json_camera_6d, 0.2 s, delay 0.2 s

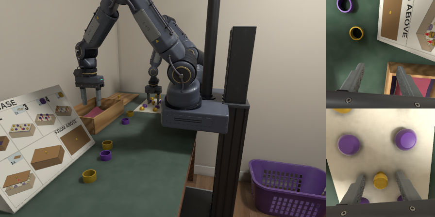R -70 -42 1514, -2 95 32, 98 9 -20, 56. L -314 -25 936, -1 95 31, -97 -8 22, 58. Base. Camera 464, 2 -95 -32
{"right": {"position": [-0.070, -0.042, 1.514], "rotation": [0.217, -0.309, 0.926, 0.976, 0.086, -0.200], "gripper": 0.056}, "left": {"position": [-0.314, -0.025, 0.936], "rotation": [-0.238, 0.301, -0.923, -0.971, -0.084, 0.223], "gripper": 0.058}, "base": [0.000, 0.000, 0.000]}

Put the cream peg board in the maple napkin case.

{"right": {"position": [-0.069, -0.042, 1.516], "rotation": [0.217, -0.301, 0.929, 0.976, 0.081, -0.202], "gripper": 0.034}, "left": {"position": [-0.314, -0.025, 0.936], "rotation": [-0.238, 0.302, -0.923, -0.971, -0.084, 0.223], "gripper": 0.058}, "base": [0.000, 0.000, 0.000]}
